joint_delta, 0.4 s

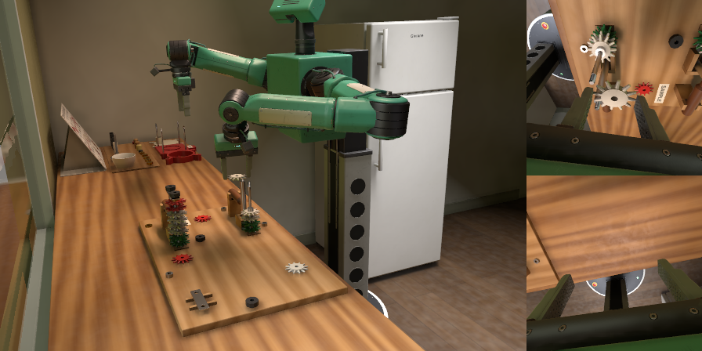R joints 107 32 -90 111 -73 94 -101, 494 -86 310, 0 0 -100, 0 -100 0, 110. L joints 64 84 -61 117 -72 87 -67, 443 402 199, -6 -33 -94, 99 -15 -1, 55. Torso joints 686. Base. Camera 769 1620 580, -30 -91 -30, -94 33 -4

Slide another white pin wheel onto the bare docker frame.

R500500500499499500499500 L480572493559502429593490 B500500500
